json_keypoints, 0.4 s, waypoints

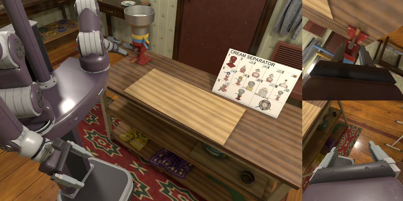R 266 -252 310, 64 24 -73, 35 -94 0, 94. L -88 695 150, 39 67 -63, -92 25 -30, 44. Base. Camera 591 -501 933, -26 69 -68, 93 36 1
{"right": {"points": [189.4, -281.0, 397.1, 246.1, -198.8, 309.5, 286.3, -305.5, 309.6]}, "left": {"points": [-135.0, 614.7, 226.1, -117.7, 703.0, 140.4, -58.9, 687.1, 159.9]}, "base": [0.0, 0.0, 0.000]}

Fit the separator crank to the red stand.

{"done": true}
